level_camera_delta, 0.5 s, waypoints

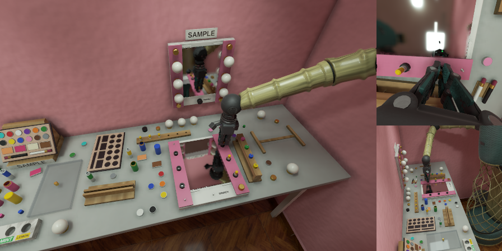R 174 671 547, 0 100 0, 3 0 100, 8. Camera 1541, 0 72 70, 100 0 0

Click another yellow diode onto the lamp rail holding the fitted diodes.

R500517500500454500498
